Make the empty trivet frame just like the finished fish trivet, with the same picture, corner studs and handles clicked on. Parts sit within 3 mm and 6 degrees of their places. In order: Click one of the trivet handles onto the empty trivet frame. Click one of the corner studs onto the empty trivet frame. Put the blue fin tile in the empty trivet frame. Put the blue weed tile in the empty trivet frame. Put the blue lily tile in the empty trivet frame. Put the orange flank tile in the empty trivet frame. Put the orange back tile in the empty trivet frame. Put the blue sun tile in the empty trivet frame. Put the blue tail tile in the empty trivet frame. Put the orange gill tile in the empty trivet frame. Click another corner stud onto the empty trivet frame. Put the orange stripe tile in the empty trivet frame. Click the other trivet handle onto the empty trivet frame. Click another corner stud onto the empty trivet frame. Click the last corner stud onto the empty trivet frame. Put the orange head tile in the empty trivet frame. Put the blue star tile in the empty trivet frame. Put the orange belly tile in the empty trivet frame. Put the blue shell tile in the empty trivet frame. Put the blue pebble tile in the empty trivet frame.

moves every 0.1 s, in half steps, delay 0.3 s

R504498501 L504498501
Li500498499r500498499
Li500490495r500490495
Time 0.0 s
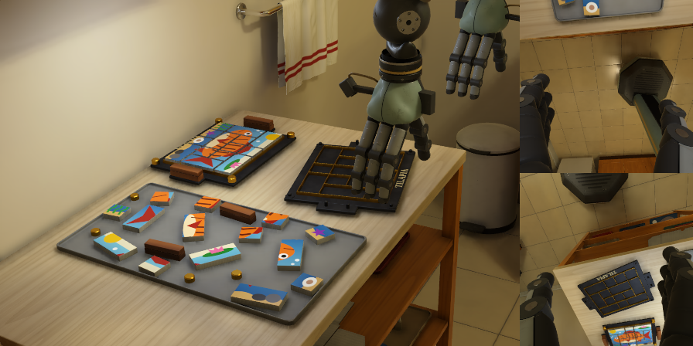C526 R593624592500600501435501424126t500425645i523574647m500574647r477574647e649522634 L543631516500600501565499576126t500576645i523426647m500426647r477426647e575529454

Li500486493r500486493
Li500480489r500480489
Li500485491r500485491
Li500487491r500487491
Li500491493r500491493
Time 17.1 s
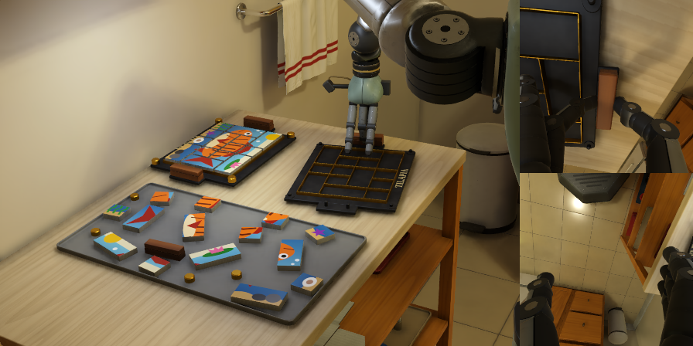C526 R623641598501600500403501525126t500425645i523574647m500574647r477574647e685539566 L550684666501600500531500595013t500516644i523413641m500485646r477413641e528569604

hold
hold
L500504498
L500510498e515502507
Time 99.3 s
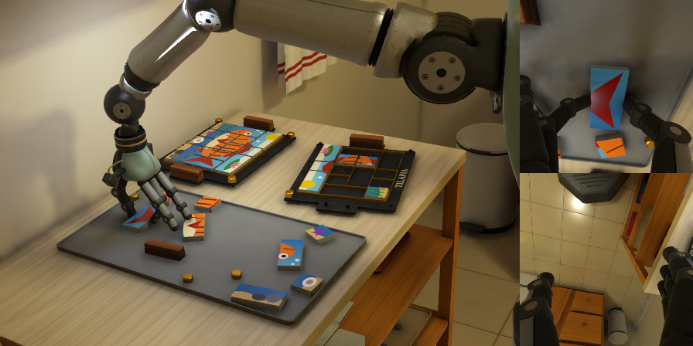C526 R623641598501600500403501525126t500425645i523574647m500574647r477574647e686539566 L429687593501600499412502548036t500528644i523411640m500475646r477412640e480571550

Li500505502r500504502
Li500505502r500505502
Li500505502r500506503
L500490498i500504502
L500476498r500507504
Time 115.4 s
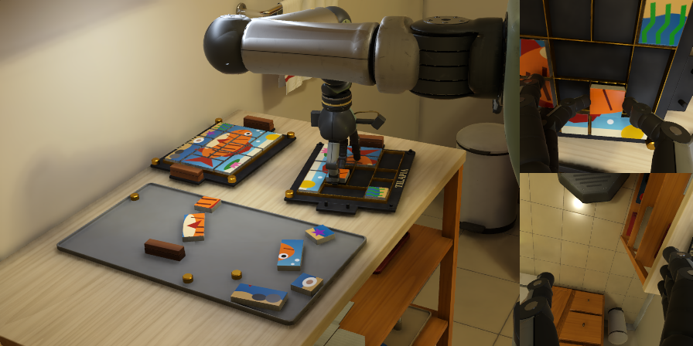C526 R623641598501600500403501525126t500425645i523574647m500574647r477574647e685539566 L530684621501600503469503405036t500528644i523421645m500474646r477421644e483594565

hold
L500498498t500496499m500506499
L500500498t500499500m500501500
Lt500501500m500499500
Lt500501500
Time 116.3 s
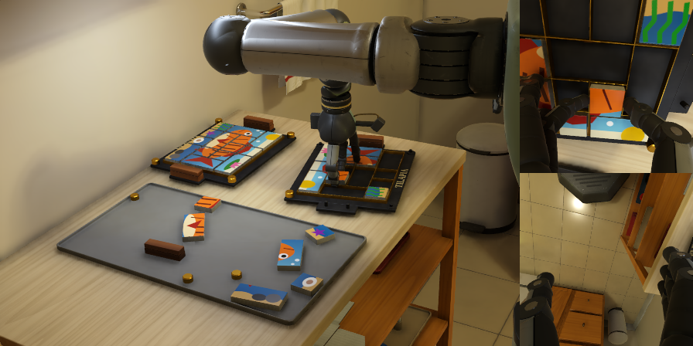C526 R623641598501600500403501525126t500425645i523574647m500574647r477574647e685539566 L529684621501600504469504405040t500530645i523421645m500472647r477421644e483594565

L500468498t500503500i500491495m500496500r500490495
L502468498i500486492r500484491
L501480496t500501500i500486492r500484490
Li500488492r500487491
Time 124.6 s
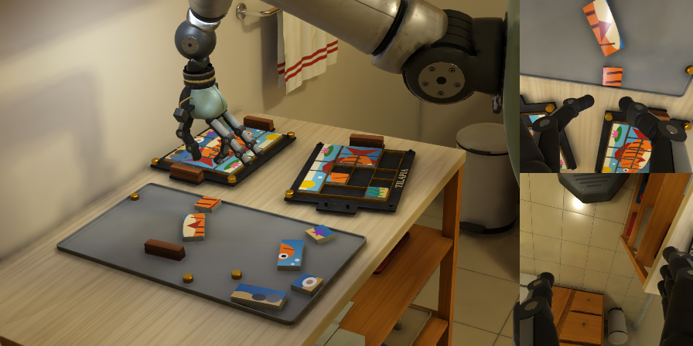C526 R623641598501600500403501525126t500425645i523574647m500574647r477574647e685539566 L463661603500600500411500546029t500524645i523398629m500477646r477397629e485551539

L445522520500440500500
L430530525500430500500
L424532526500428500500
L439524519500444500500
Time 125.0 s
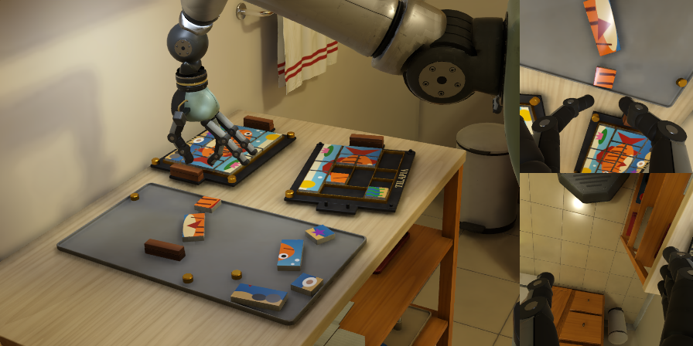C526 R623641598501600500403501525126t500425645i523574647m500574647r477574647e685539566 L456664605500600500402500522029t500524645i523398629m500477646r477397629e483558543

L463512511502464502500
L474506509502472502500
L474506509502474502500
L472510507500476500500
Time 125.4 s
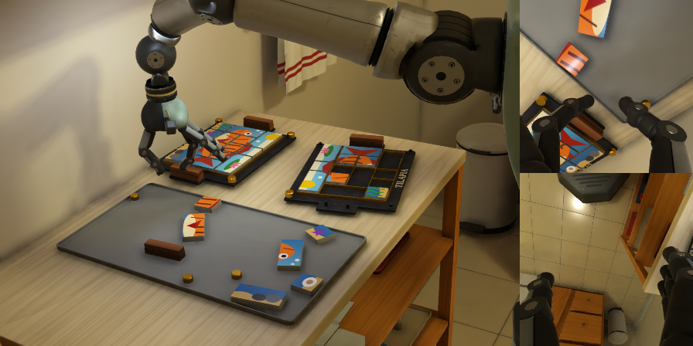C526 R623641598501600500403501525126t500425645i523574647m500574647r477574647e685539566 L443670610501600499402501478029t500524645i523398629m500477646r477397629e481569551

L472510507500474500500
L473510505500470500500
L475508505500468502500
L474506507500468502500
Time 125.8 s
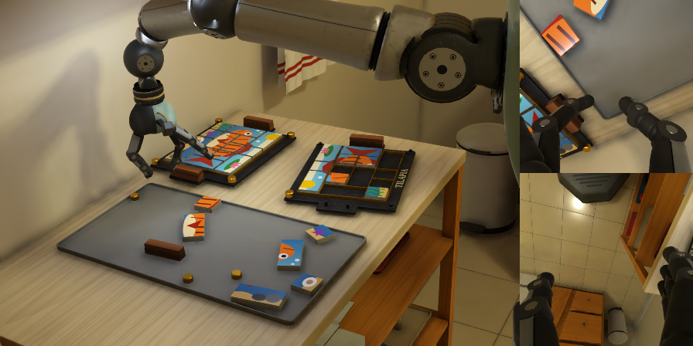C526 R623641598501600500403501525126t500425645i523574647m500574647r477574647e685539566 L435672613500600500410500457029t500524645i523398629m500477646r477397629e481578558

L474506507500468500500e517504540
L474510507500468500500e517508538
L470516506500462500500e515522536
L470520506500460502500e514532531
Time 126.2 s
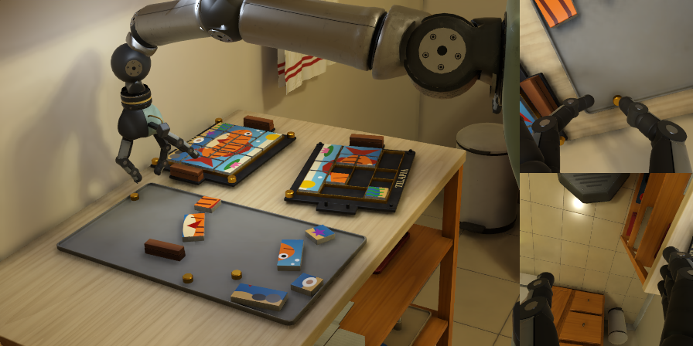C526 R623641598501600500403501525126t500425645i523574647m500574647r477574647e685539566 L429675615500600500423500436029t500524645i523398629m500477646r477397629e485579567

L479516504500472502500e508528520
L488512500502484500500
L497504495502492500500
hold
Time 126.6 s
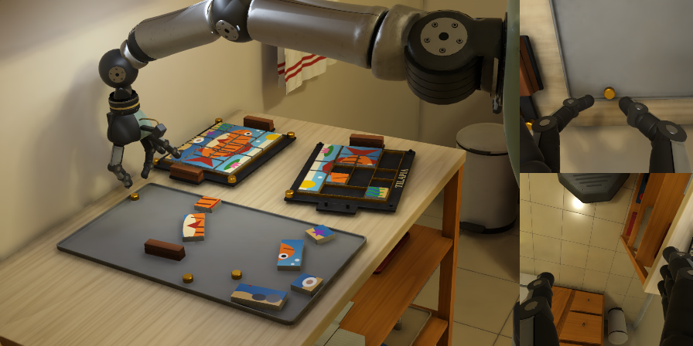C526 R623641598501600500403501525126t500425645i523574647m500574647r477574647e685539566 L423678617500600499441500419029t500524645i523398629m500477646r477397629e488583572

hold
hold
hold
L503496496
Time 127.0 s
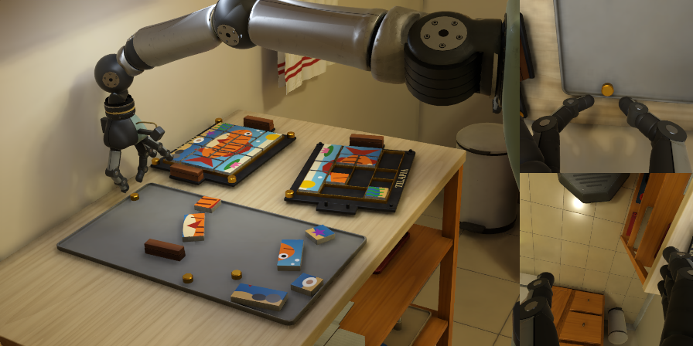C526 R623641598501600500403501525126t500425645i523574647m500574647r477574647e685539565 L421680618500600500447500415029t500524645i523398629m500477646r477397629e488585573

hold
L505494495
hold
hold
hold
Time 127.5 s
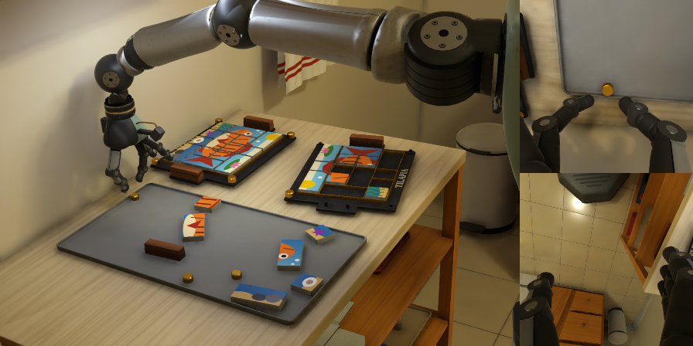C526 R623641598501600500403501525126t500425645i523574647m500574647r477574647e685539566 L421680618500600500447500415029t500524645i523398629m500477646r477397629e488585573

L505516495
L505534493
L504532493e498512502
L503518494
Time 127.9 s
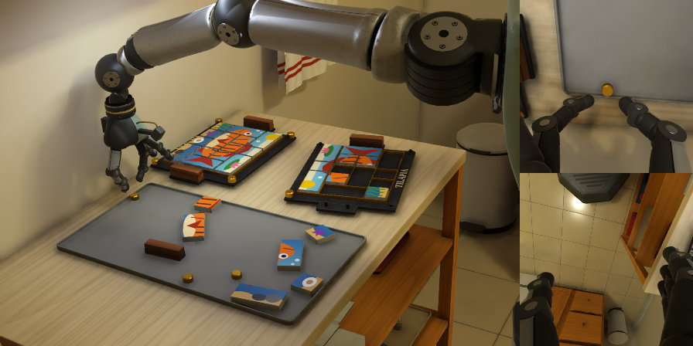C526 R623641598501600500403501525126t500425645i523574647m500574647r477574647e685539566 L421681618500600500447500415029t500524645i523398629m500477646r477397629e488586573

L505508497i500501501
L507506497
Li500502502
L506502499498502502500i500502502
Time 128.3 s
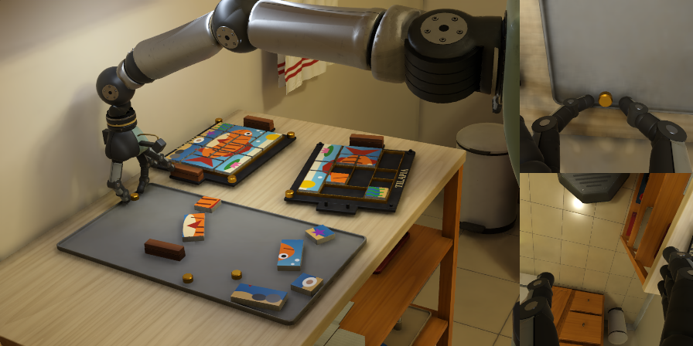C526 R623641597501600500403501525126t500425645i523574647m500574647r477574647e685538566 L421686617500600500447501415029t500524645i523396628m500477646r477397629e487587573

Lt500499500
Li500503503
Lt500498500i500502502m500501500
L507496497t500495500m500504500
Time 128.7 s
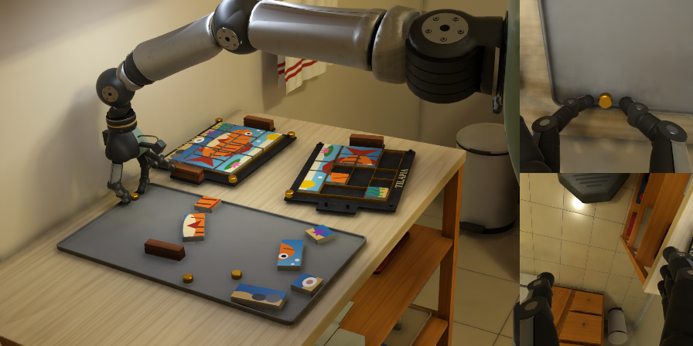C526 R623641598501600500403501525126t500425645i523574647m500574647r477574647e685538566 L421687617501600501447501415030t500525645i523396628m500477646r477397629e487588572

L507492497t500491500m500508500
Lt500489500i500501501m500510500
L507496497t500497499i500502502m500504499r500501501
Lt500496498i500505504m500506498r500504504
L505498497t500495498i500506505m500507497r500506505
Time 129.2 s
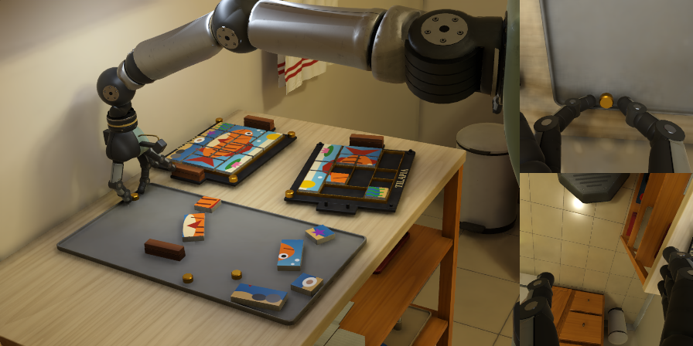C526 R623641598501600500403501525126t500425645i523574647m500574647r477574647e685538566 L421686617501600500447501415023t500521645i523397629m500481646r477397629e487587572

Li500506505m500507498r500506505
Li500506505r500505504
Lr500506504
hold
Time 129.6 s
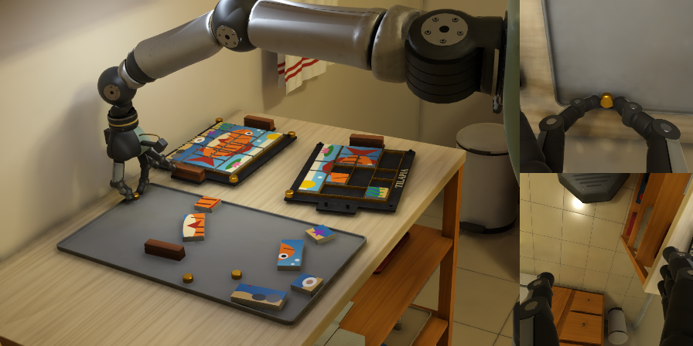C526 R623641598501600500403501525126t500425645i523574647m500574647r477574647e685538566 L422686617501600501446501416014t500517644i523398630m500486646r477402633e487587572

Lr500504503
Lr500505503
L503496494
L503482494
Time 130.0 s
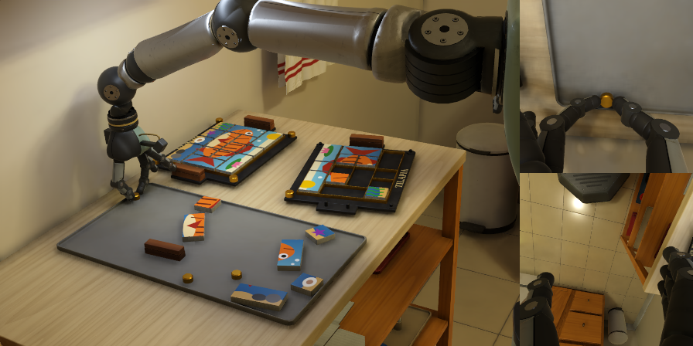C526 R623641598501600500403501525126t500425645i523574647m500574647r477574647e685538566 L422686617501600501446501416013t500516644i523398630m500486646r477408638e487587572

L503468496
L512456502i500506505r500501501
L525454507i500506505
L550468516500502500500t500502501i500494494m500497502r500485489
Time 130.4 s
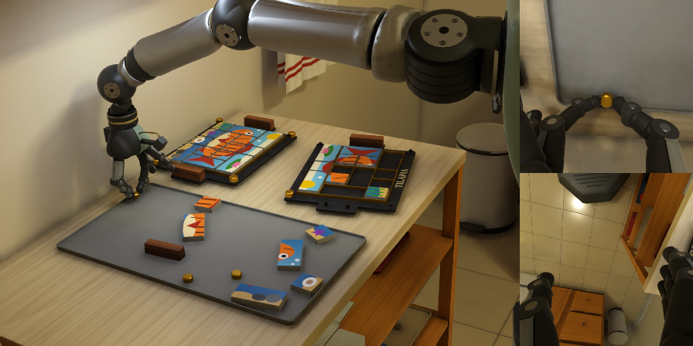C526 R623641598501600500403501525126t500425645i523574647m500574647r477574647e685538566 L422683617500600500446500416007t500514644i523403634m500489645r477413640e487585572

L553486519m500496502
L531494510t500499500i500494494m500501500r500490492
Lt500500501i500494495m500500501r500495495
L501498494500500500500m500501500r500498498
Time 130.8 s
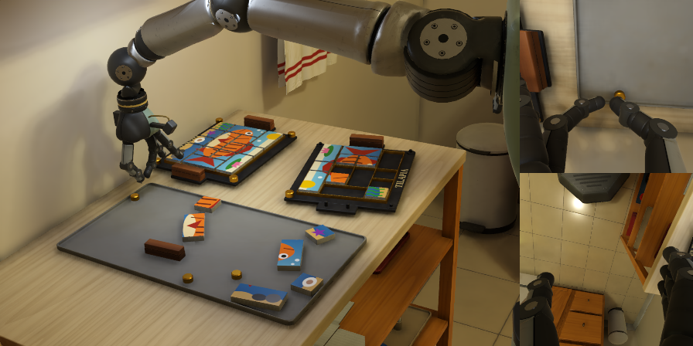C526 R623641598501600500403501525126t500425645i523574647m500574647r477574647e685538566 L429677620500600500446500416006t500513644i523404635m500490645r477406636e488578571

Lt500497499i500497498m500504498r500502502
Lt500499500i500497498m500500501r500498499
Lm500501500r500499499
L499496494t500502501m500498501
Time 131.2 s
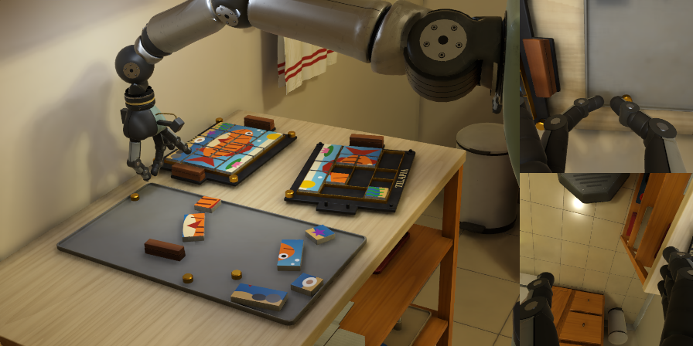C526 R623641598501600500403501525126t500425645i523574647m500574647r477574647e685538566 L431677621500600500446500416006t500513645i523399631m500490645r477399630e488576571

L494496491t500506500m500493500
L485498485500498500500t500510501m500488501
L477498481t500510500m500488500
L477498481500498500500m500492500
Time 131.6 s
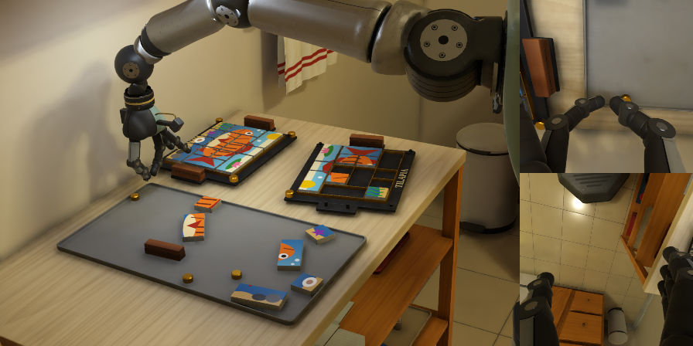C526 R623641598501600500403501525126t500425645i523574647m500574647r477574647e685538566 L430677621500600500446500416008t500514645i523398630m500489646r477398629e488576571

L481496484502498500500
L488498489
L495500493
L499500494500498502500
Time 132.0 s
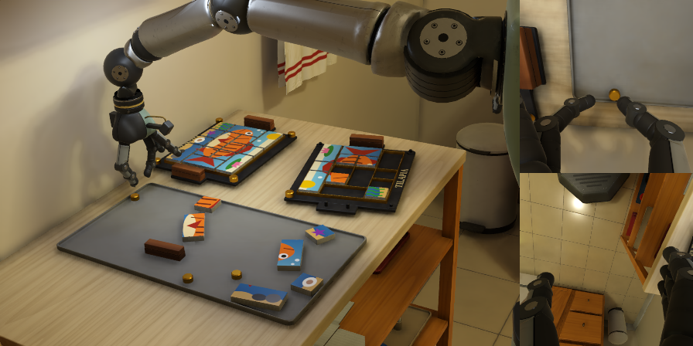C526 R623641598501600500403501525126t500425645i523574647m500574647r477574647e685538566 L425678618500600500447500415027t500523645i523398630m500478646r477398629e488579571

hold
L503498494500500500500
hold
hold
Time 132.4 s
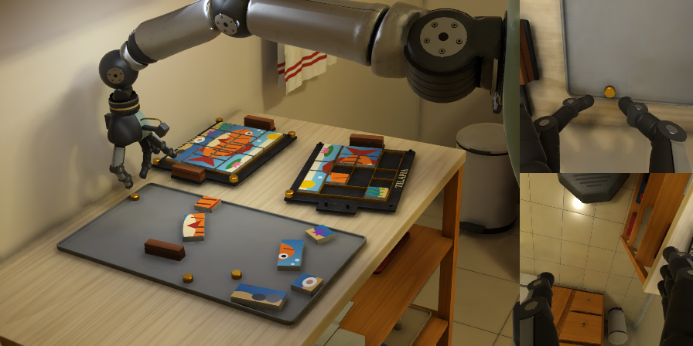C526 R623641598501600500403501525126t500425645i523574647m500574647r477574647e685538566 L423678617500600500448500415029t500524645i523398630m500477646r477398629e487580571

L501502496
L499508496
L497518495
L497526495
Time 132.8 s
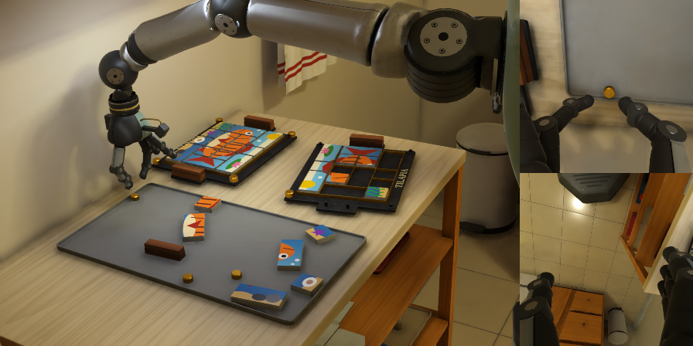C526 R623641598501600500403501525126t500425645i523574647m500574647r477574647e685538566 L423679617500600500448500415029t500524645i523398630m500477646r477398629e487581571

L499528494
L501522496
L503514496
L503506496
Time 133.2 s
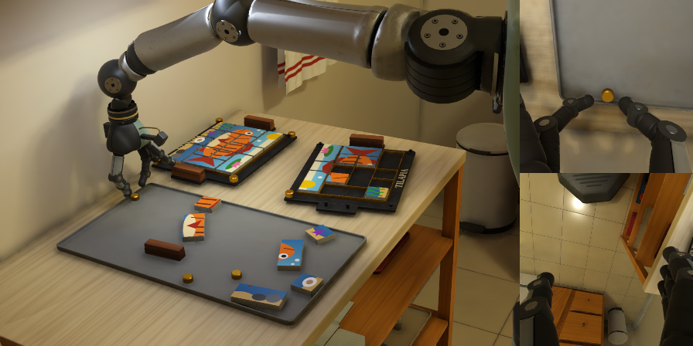C526 R623641598501600500403501525126t500425645i523574647m500574647r477574647e685538566 L422684617500600500448500415029t500524645i523398630m500477646r477398629e487585572

L503502496
hold
hold
L503498496
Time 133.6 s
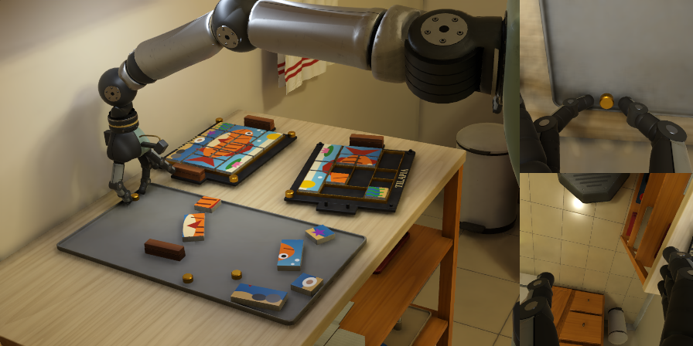C526 R623641598501600500403501525126t500425645i523574647m500574647r477574647e685538566 L422687617500600500448500415029t500524645i523398630m500477646r477398629e487587572

L503496496t500497500m500503500
Lt500493500m500507500
L505496497t500490500m500510500
Lt500499500m500501500
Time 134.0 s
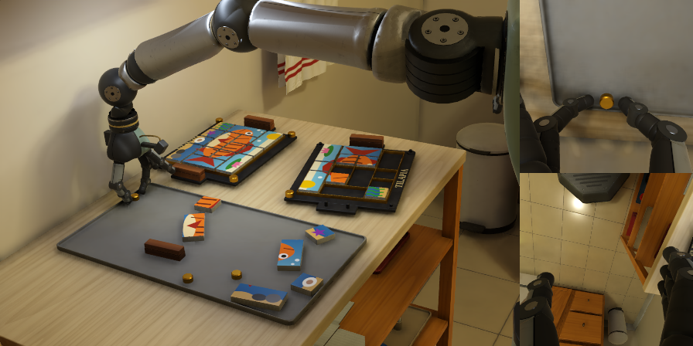C526 R623641598501600500403501525126t500425645i523574647m500574647r477574647e685538566 L422687617500600500448500415028t500524644i523398630m500478646r477398629e487587572

Lt500496499i500501501m500506498r500502502
Lt500496499i500504503m500506498r500504503
L503496496i500505504r500505504
Li500505504r500506505
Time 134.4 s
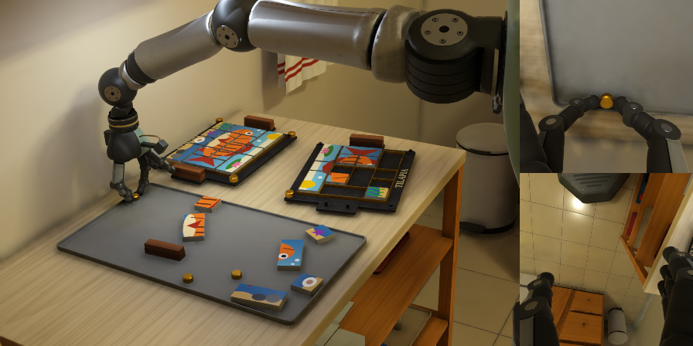C526 R623641598501600500403501525126t500425645i523574647m500574647r477574647e685538566 L422687617500600500448500415018t500519645i523398630m500483646r477398629e487587572

Lt500496499i500506505
Li500506504r500505504
Li500503502r500506504
L503494496r500507504
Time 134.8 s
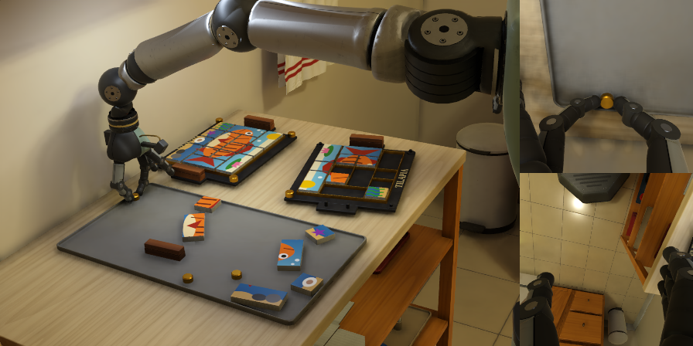C526 R623641598501600500403501525126t500425645i523574647m500574647r477574647e685538566 L422687617500600500448500415015t500518645i523404635m500485646r477404634e487587572

L503480496i500503502r500506504
L505464497
L514456501e502466498
L527454505500502500500e506454499
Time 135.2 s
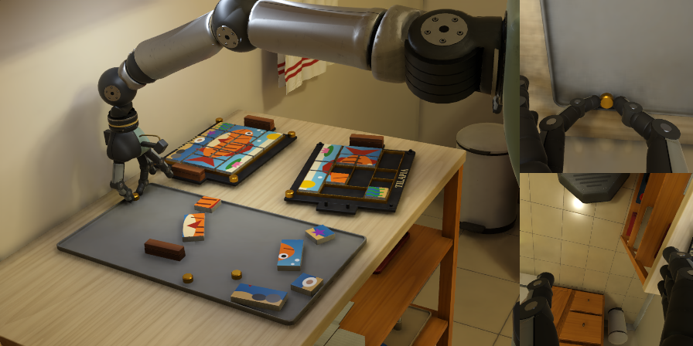C526 R623641598501600500403501525126t500425645i523574647m500574647r477574647e685538566 L422686617500600500448500415015t500517645i523408638m500485646r477410638e487587572

L550466516e508456502
L570482528500502500500
L592494541500504500500
L606496550498506500500
